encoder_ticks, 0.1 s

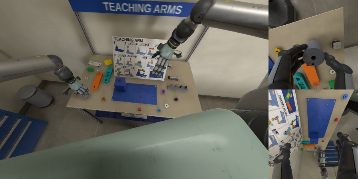R joints 113 61 -112 109 -63 21 -25, 525 -243 1117, 9 40 -91, -98 22 0, 126, tips 0 -75 145, 23 74 147, 0 74 147, -23 74 147. L joints 94 39 -126 84 -57 6 8, 567 308 904, 1 0 -100, 62 79 1, 52, tips 0 37 145, 23 -24 146, 0 -33 147, -23 -25 146. Torso joints 846. Base. Camera 122 -15 1556, 49 -11 -86, -22 -98 0
3329,2744,773,3289,1336,2287,1758,126,0,-75,145,23,74,147,0,74,147,-23,74,147,3123,2496,612,3008,1403,2116,2134,52,0,37,145,23,-24,146,0,-33,147,-23,-25,146,846,0,0,2048

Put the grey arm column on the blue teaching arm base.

3329,2744,773,3288,1336,2287,1758,126,0,-75,145,23,74,147,0,74,147,-23,74,147,3133,2501,616,3017,1392,2118,2136,38,0,14,139,23,-14,144,0,-20,145,-23,-13,143,846,0,0,2048
